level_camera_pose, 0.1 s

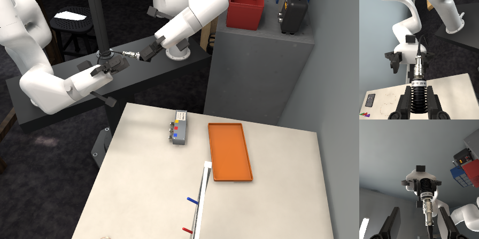R -167 586 707, 86 -39 31, 7 71 70, 58. L -74 564 739, -79 53 -32, 13 65 75, 24. Camera 856, 3 77 64, 100 -4 0
R458647427586461531507571570058 L481641435421553468513565575024

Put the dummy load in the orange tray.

R455641425596484525495575566061 L485644433422553467511564576000
